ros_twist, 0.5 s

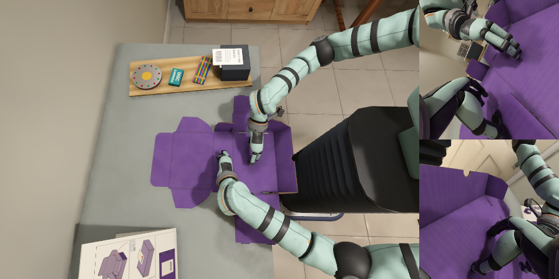R 446 -41 815, 11 1 -99, 0 100 1, 61, tips 12 3 105, 17 73 106, 4 80 105. L 560 19 817, 28 -12 -95, 3 99 -12, 26, tips 13 -12 90, 13 -65 92, 5 -36 62. Base. Camera 592 174 1533, 1 -33 -94, -100 -2 0

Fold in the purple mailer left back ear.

right_twist: {linear: {x: 0.000, y: -0.001, z: 0.000}, angular: {x: 0.00, y: 0.00, z: 0.00}}
right_gripper: {position: 0.068}
right_thumb: {thumb_x: 0.000, thumb_y: 0.000, thumb_z: 0.000}
right_index: {index_x: 0.000, index_y: 0.000, index_z: 0.000}
right_middle: {middle_x: 0.000, middle_y: 0.000, middle_z: 0.000}
left_twist: {linear: {x: 0.001, y: 0.015, z: 0.031}, angular: {x: 0.00, y: 0.00, z: 0.00}}
left_gripper: {position: 0.026}
left_thumb: {thumb_x: 0.000, thumb_y: 0.000, thumb_z: 0.000}
left_index: {index_x: 0.000, index_y: 0.000, index_z: 0.000}
left_middle: {middle_x: 0.000, middle_y: 0.000, middle_z: 0.000}
cmd_vel: {linear: {x: 0.000, y: 0.000}, angular: {z: 0.000}}
